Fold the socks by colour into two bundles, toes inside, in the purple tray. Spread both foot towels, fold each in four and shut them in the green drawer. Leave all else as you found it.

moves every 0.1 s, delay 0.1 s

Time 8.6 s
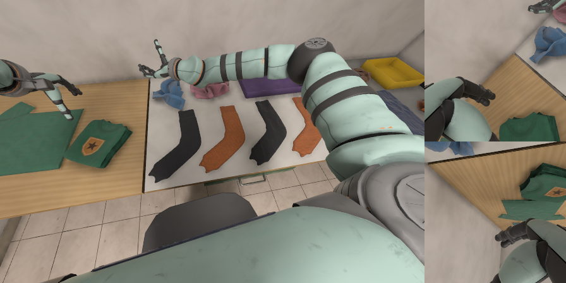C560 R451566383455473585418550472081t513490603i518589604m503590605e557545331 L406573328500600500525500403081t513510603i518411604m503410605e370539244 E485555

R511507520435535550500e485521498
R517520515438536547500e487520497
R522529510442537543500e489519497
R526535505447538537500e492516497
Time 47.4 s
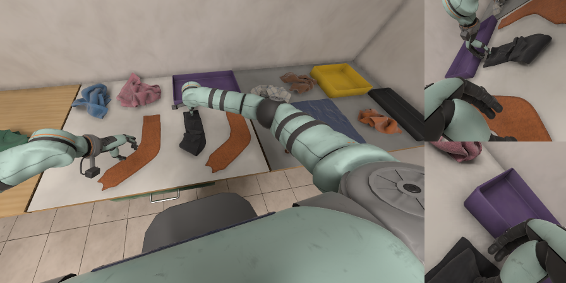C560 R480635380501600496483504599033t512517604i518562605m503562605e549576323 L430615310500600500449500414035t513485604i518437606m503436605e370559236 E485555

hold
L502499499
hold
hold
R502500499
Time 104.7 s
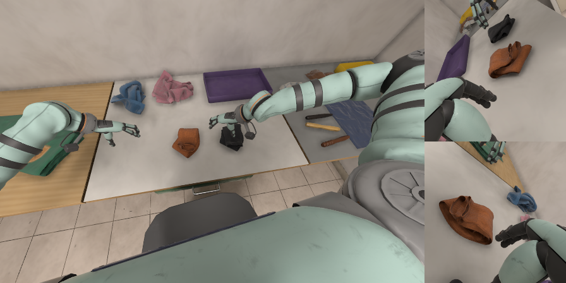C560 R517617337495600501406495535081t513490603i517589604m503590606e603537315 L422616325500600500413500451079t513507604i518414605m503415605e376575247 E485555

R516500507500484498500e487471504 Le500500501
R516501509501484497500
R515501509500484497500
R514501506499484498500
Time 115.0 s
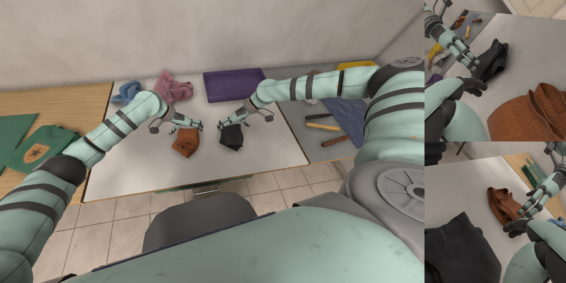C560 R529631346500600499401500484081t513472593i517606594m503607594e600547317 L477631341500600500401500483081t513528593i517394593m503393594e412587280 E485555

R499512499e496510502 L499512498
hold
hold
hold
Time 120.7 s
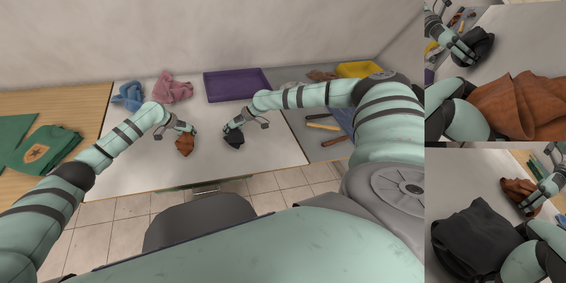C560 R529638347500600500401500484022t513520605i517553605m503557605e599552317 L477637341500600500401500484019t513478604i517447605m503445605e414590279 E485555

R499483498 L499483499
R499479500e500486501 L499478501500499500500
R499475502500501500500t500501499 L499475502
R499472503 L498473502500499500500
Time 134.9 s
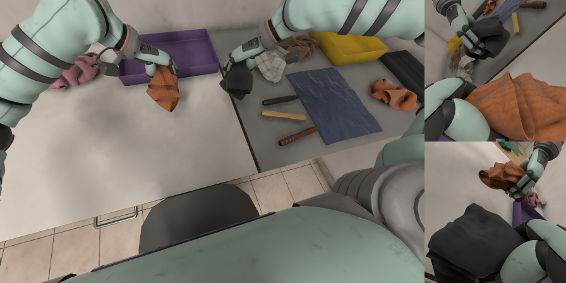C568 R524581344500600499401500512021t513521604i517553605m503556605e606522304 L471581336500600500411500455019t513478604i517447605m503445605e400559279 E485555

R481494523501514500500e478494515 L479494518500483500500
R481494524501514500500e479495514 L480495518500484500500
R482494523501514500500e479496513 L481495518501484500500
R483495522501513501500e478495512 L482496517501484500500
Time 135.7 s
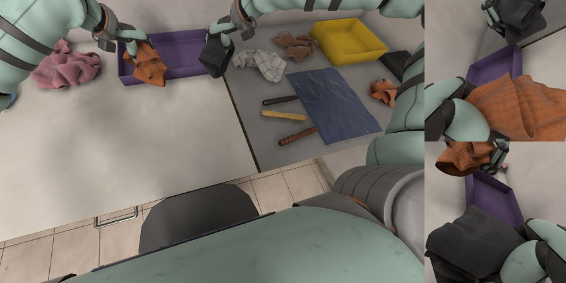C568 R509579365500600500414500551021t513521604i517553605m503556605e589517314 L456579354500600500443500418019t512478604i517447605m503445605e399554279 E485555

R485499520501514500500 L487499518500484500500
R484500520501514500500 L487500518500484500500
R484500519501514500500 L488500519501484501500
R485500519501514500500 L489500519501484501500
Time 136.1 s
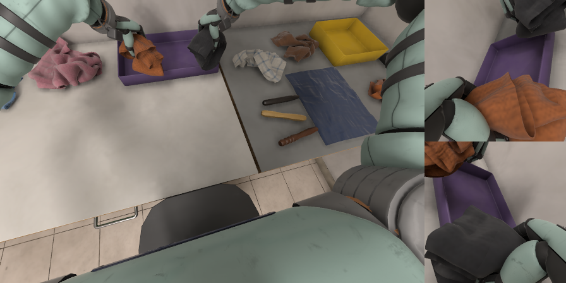C568 R502579375500600500427500568021t513521604i517553605m503556605e578515317 L450579363500600499464499407019t512478604i517447605m503445605e401552282 E485555

R486501519501513500500 L489500518501485500500
R487501518500513500500 L489501517501485500500
R488501517500513500500e468501505 L490501517500486500500
R488502516501512500500e471504504 L492501516500487500500
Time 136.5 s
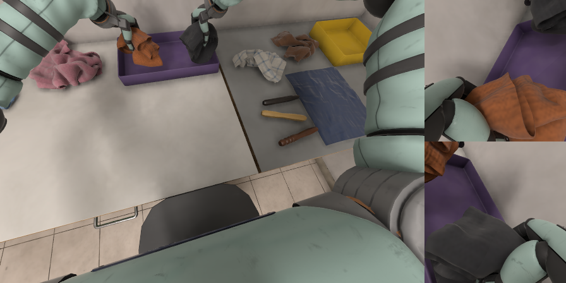C568 R496581384500600499442501581021t513521604i517553605m503556605e566515320 L446581371501600499486499401019t512478604i517447605m503445605e406551285 E485555

R489502514501511500500e475509504 L493502514501488501500
R492503513501510500500e476508503 L494503512501490501500
R493502512501508500500e479509502 L494501511501491500500
R494506509501507500500e480514504 L495506509501492500500
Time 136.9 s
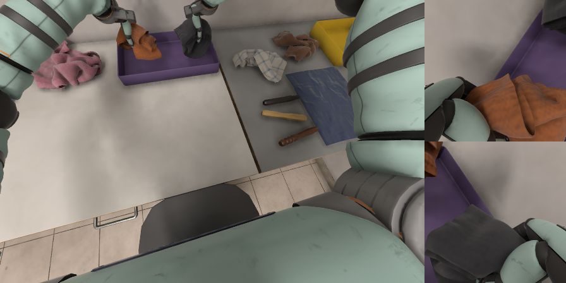C568 R492582390500600500455500589021t513521604i517553605m503556605e556517321 L443582377500600500503500400019t512478604i517447605m503445605e411550287 E485555

R496510508500507500500e481516504 L496511508500493500500
R497515507500506500500e482515502 L497514508500494500500
R497518506501505500500e484517502 L497517507501494501500
R497517506501505500500 L498517505501495501500
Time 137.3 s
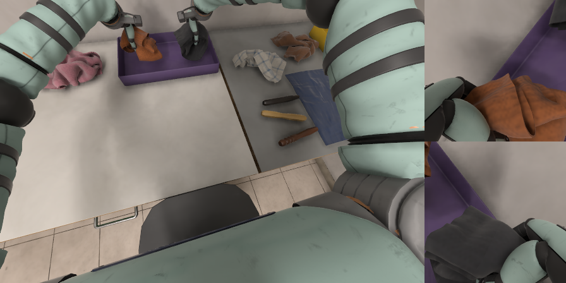C568 R491589395500600500463500593021t513521604i517553605m503556605e550523322 L441589382500600500513500401019t512478604i517447605m503445605e416552289 E485555

R498514504500504500500 L498514504500496500500
R499507501 L499508501
R500501498501501500500 L500501499
hold
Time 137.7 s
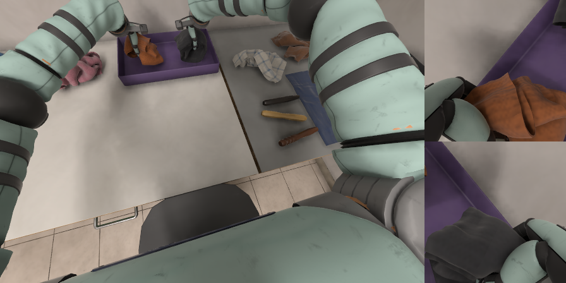C568 R490594396500600500467500594021t513521604i517553605m503556605e547526322 L440594383500600500516499401019t512478604i517447605m503445605e418553290 E485555

hold
hold
hold
R501499498 L501498498
R502499497
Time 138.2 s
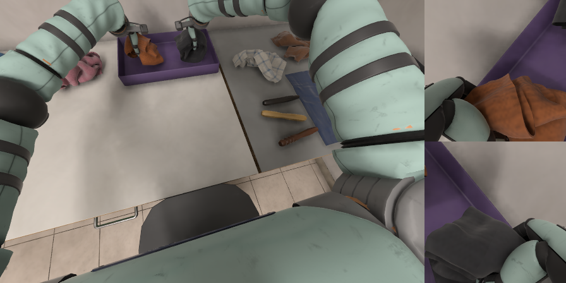C568 R490594396500600500467500594021t513521604i517553605m503556605e547526322 L440594383500600500516500401019t512478604i517447605m503445605e418553290 E485555

R502498497
L501498498
L501498498
hold
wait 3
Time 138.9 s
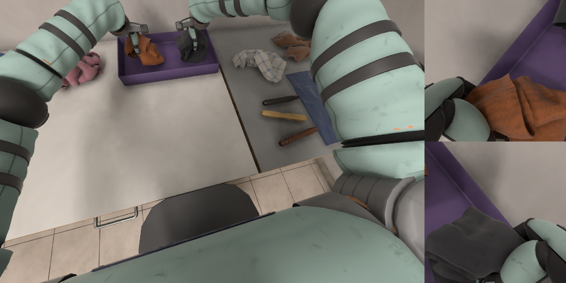C568 R490594396500600500467500594021t513521604i517553605m503556605e547526322 L441594383500600500516500401019t512478604i517447605m503445605e418553290 E485555

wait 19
R501502499 L500502498
R500505501 L499506499
R500508502 L498508500
R501510502 L498509500
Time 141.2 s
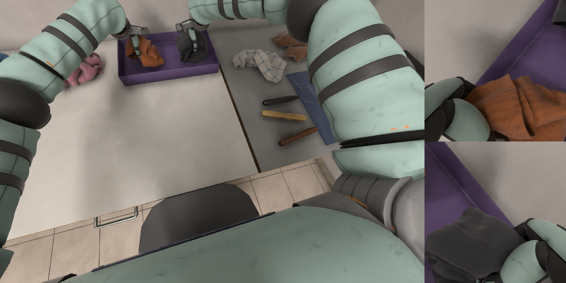C568 R490596397500600500467500594021t513521604i517553605m503556605e546529322 L440597384500600500516499401019t512478604i517447605m503445605e419554290 E485555

R500509501 L498509499
R500509501 L498509499
R500508501 L498508499
R501506501 L499507499
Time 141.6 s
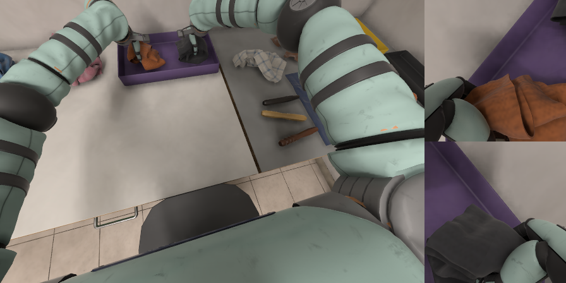C568 R490601399500600500467500594021t513521604i517553605m503556605e544534323 L439601384500600500516500401019t512478604i517447605m503445605e420556290 E485555

R501503500
hold
hold
R501498497
hold
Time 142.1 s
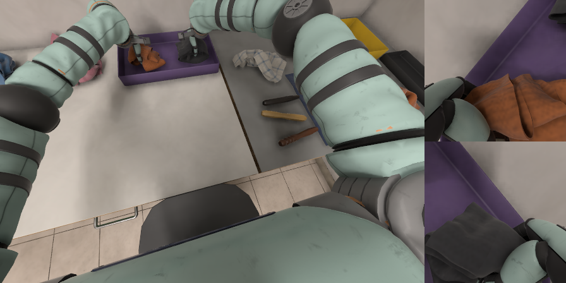C568 R490602399500600500467500594021t513521604i517553605m503556605e544535323 L439603385500600500516500401019t512478604i517447605m503445605e420557290 E485555

hold
Ri500500501 Lt500501500
Rt500488502i501513502m500513502 Lt500513501i501487501m500487501
Rt500466497i501537496m500535497 Lt500535497i501462497m500463497
Rt498456491i500546491m500544492 Lt499544490i500449488m500451489
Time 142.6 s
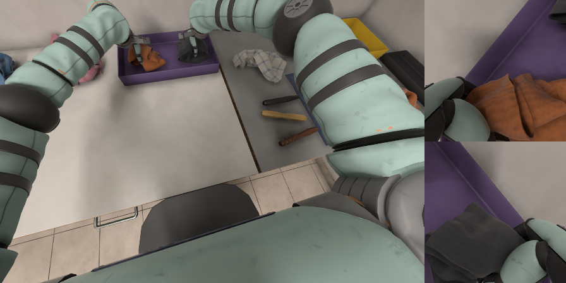C568 R490602399500600500467500594044t512510606i518565606m503568606e544535323 L439603385500600500516500401044t512490606i518435606m503433606e420557290 E485555

Rt498460485i500543484m500541486 L500499498t499537488
Ri500524488m500523489 Lt498522489i500477489
Rt500490493m500510494 Lt501510493m500492495
Rt502498498 Li500497498
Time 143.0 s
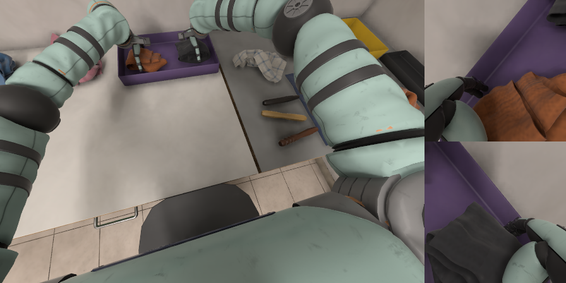C568 R490602399500600500467500594081t511471592i518606592m503607594e544535323 L439603385500600500516500401081t511527594i518394593m503395595e420557290 E485555

Rt501500500
Rt501500500
hold
hold
Rt501500500i500500501
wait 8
R500499498
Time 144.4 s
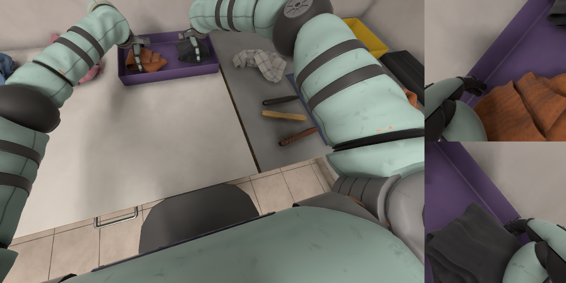C568 R490602399500600500467500594081t513472592i518607593m503608593e544535323 L439603385500600500516500401081t513528592i518393593m503393593e420557290 E485555

hold
L501499498
hold
hold
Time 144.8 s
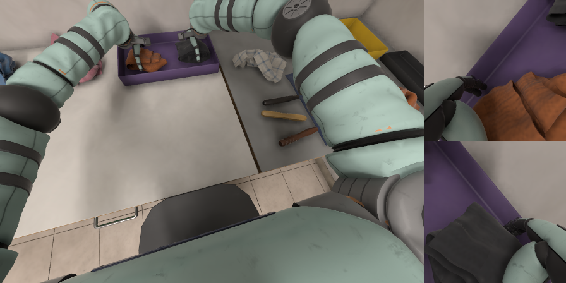C568 R490603399500600500467500594081t513472592i518607593m503608593e544535322 L439603385500600500516500401081t513528592i518393593m503393593e421557290 E485555

R501499497
L500499498
R501499498
R501499498 L500500498
R501500497
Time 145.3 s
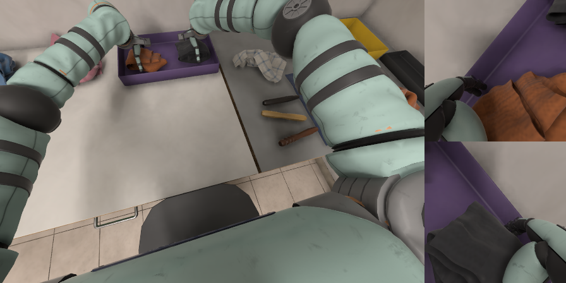C568 R490603399500600500467500594081t513472592i518607593m503608593e544536323 L439603385500600500516500401081t513528592i518393593m503393593e421557290 E485555

hold
R501499498 L501499497
hold
hold
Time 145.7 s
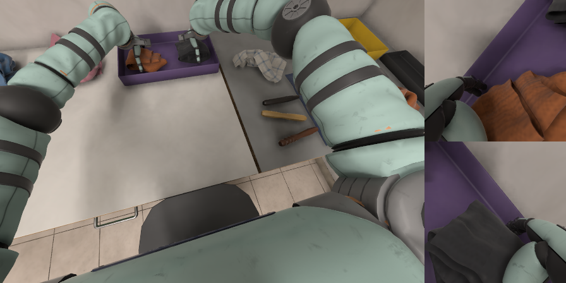C568 R490604399500600500467500594081t513472592i518607593m503608593e544536323 L439604385500600500516500401081t513528592i518393593m503393593e421558290 E485555

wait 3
R501498497 L500498498
hold
R501497497
hold
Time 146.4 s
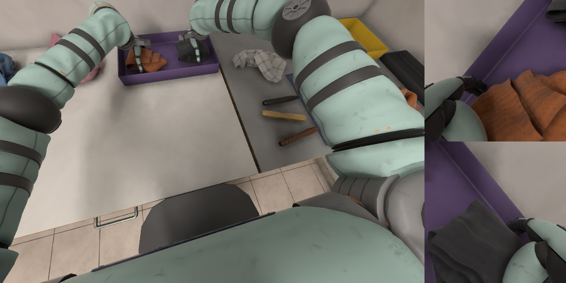C568 R490604399500600500467500594081t513472592i518607593m503608593e544536323 L439604385500600500516500401081t513528592i518393593m503393593e421558290 E485555

hold
hold
R500491498 L500491498
R500484497 L500483498
R501479497 L501478498
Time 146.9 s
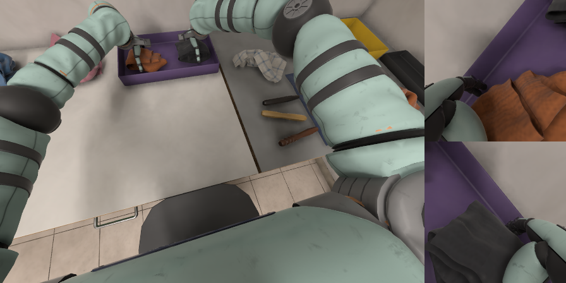C568 R490601399500600500467500594081t513472592i518607593m503608593e544534322 L439602385500600500516500401081t513528592i518393593m503393593e420556290 E485555

R501476497 L501476498
R501475498 L500475498
R501475497 L500475497
R503476494500499500500e503487499 L499475494
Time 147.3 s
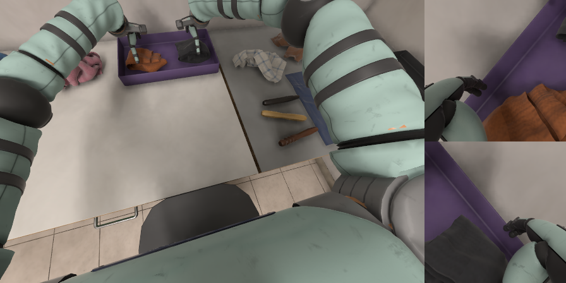C568 R490592399500600500467500594081t513472592i518607593m503608593e546528322 L439592385500600500516500401081t513528592i518393593m503393593e419552291 E485555

R507474492500498500500e508482498 L499474490500501500500
R511473488 L497474485500502500500
R513474485500498500500 L497474481500503500500
R513477485500497500500 L497476481500503500500
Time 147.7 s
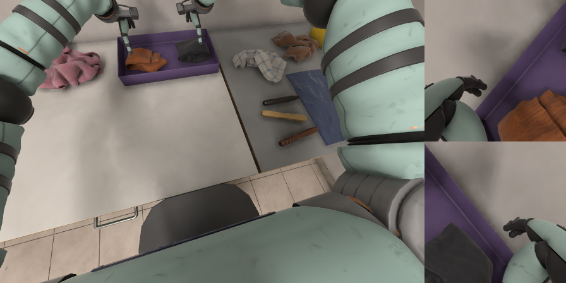C568 R493581395500600500465500594081t513472592i518607593m503608593e554517320 L438581380500600500514500401081t513528592i518393593m503393593e412549288 E485555

R511480488500497500500 L497480484500502500500
R507488493 L498489491
R503495497
L500498499
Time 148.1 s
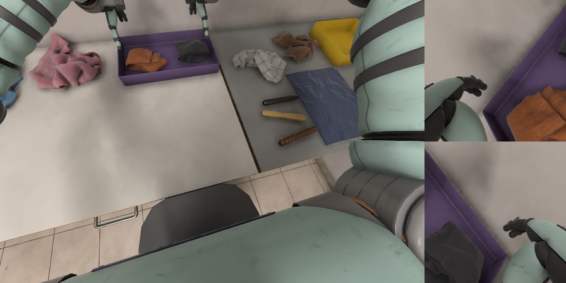C568 R497575392499600501462499593081t513472592i518607593m503608593e559513320 L437575375500600500512500401081t513528592i518393593m503393593e408547286 E485555

hold
L500498498500501500500
hold
R505497493 L498497492
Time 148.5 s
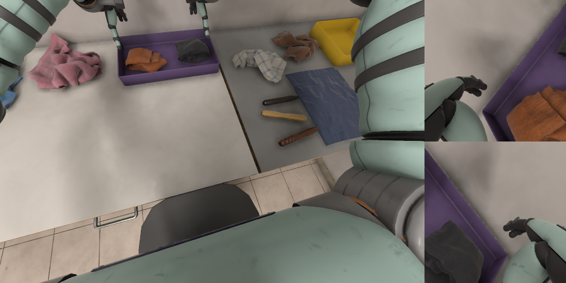C568 R497575392500600500462500593081t513472592i518607593m503608593e559513319 L437575375500600500511500401081t513528592i518393593m503393593e408547286 E485555

R512494484500498500500 L493494480500501500500
R519490476500497500500 L489490469500503500500e473498482
R524488470500497500500 L487489462500503500500
R527488468499497500500 L486488458499503499500
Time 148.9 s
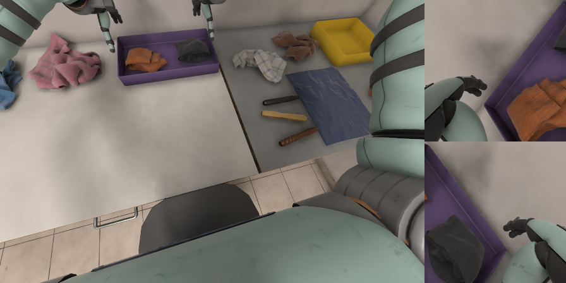C568 R503572384500600501459499591081t513472592i518607593m503608593e570506315 L433572366500600501508501400081t513528592i518393593m503393593e396547278 E485555

R528488467499496499500e533485484 L484488456499504499500
R528488467499496499500 L484489457499504500500
R527488468499497500500 L485489458499504500500
R525490470499497500500 L486489461499503500500
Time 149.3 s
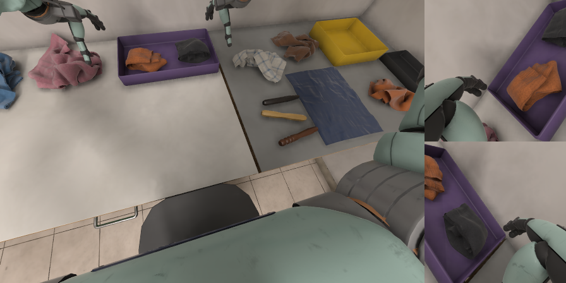C568 R515568370500600501454499589081t513472592i518607593m503608593e586500307 L426568348500600501503501400081t513528592i518393593m503393593e383544264 E485555

R522491474499497500500 L488490466499503500500
R516493482499498500500 L492493476
R508496491 L496496488
hold
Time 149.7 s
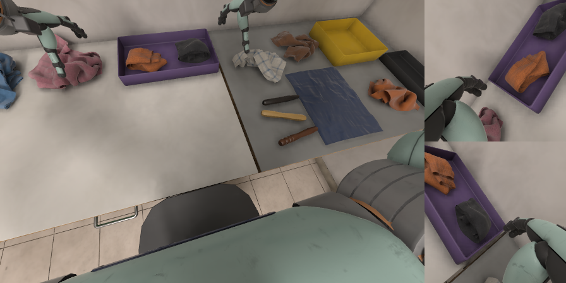C567 R523565361499600500451499587081t513472592i518607593m503608593e595500302 L421565336500600501499501400081t513528592i518393593m503393593e377541255 E485555

hold
hold
hold
hold
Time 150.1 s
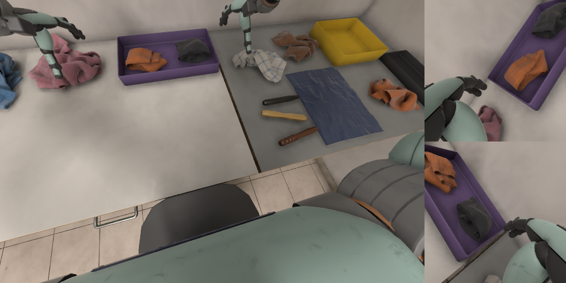C568 R523565361500600500451500587081t513472592i518607593m503608593e595500302 L421565335500600500499500400081t513528592i518393593m503393593e377541255 E485555

B500505500
B500513500
B500523500
B500532500
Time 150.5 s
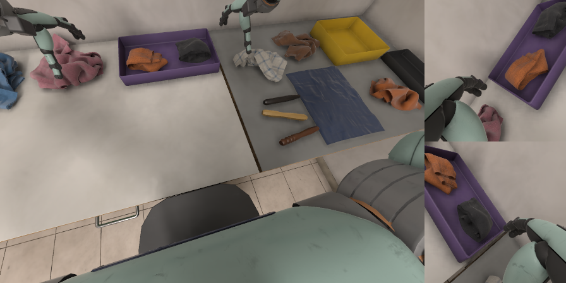C568 R522565361499600499451500587081t513472592i518607593m503608593e592500301 L421564335500600500499500400081t513528592i518393593m503393593e374541254 E485555

B500541500
B499548500
B499554500
B500559500
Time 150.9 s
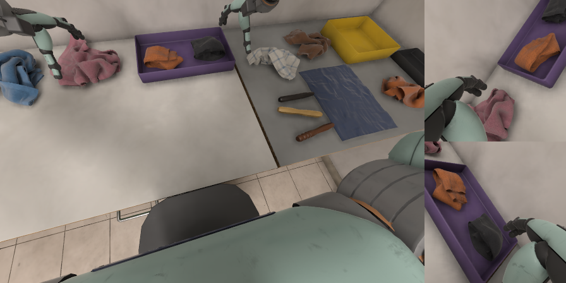C568 R523565361500600500451500587081t513472592i518607593m503608593e592500301 L421565335500600500499500400081t513528592i518393593m503393593e374541254 E485555

B500563500
B499566501
B499567501
B500567500
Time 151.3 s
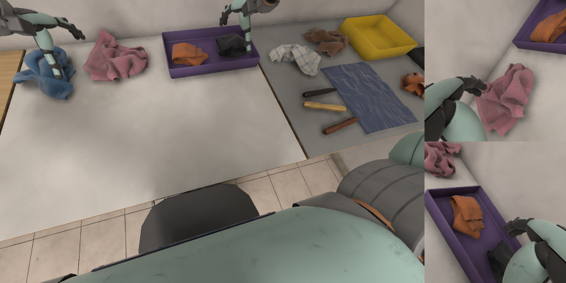C568 R523565361500600499451500587081t513472592i518607593m503608593e591500300 L421565335500600500499500400081t513528592i518393593m503393593e373541254 E485555

B500565500
B500563500
B500558500
B499552501
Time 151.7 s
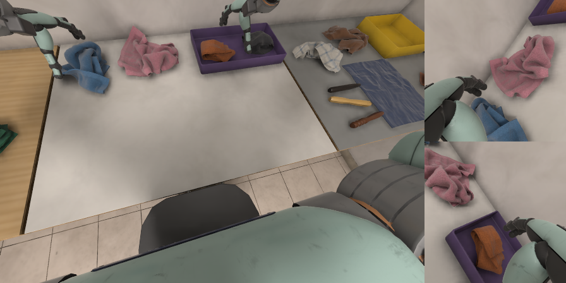C568 R523565361500600500451500587081t513472592i518607593m503608593e593500301 L421565335500600500499500400081t513528592i518393593m503393593e375541254 E485555

B499546501
B500539500
B500530500
B500520500
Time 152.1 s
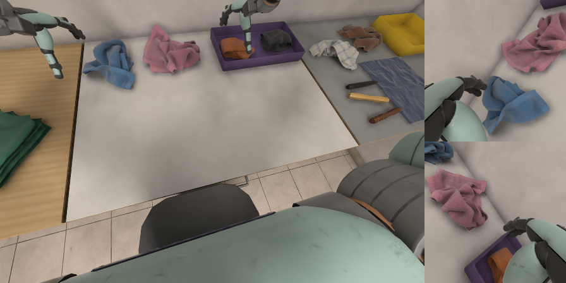C567 R523564361500600500451500587081t513472592i518607593m503608593e595500302 L422565335500600500499500400081t513528592i518393593m503393593e377541255 E485555

B500511500
hold
hold
hold
